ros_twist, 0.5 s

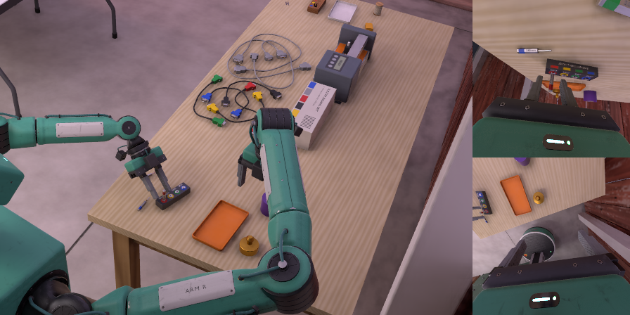R 606 -338 328, 0 0 -100, 0 -100 0, 110. L 673 17 52, -14 -70 -71, 98 -19 0, 36. Camera -363 -778 1396, 65 35 -67, 54 -84 9

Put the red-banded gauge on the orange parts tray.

right_twist: {linear: {x: 0.000, y: 0.000, z: 0.000}, angular: {x: 0.00, y: 0.00, z: 0.00}}
right_gripper: {position: 0.110}
left_twist: {linear: {x: -0.001, y: -0.002, z: 0.000}, angular: {x: 0.00, y: 0.00, z: 0.00}}
left_gripper: {position: 0.000}
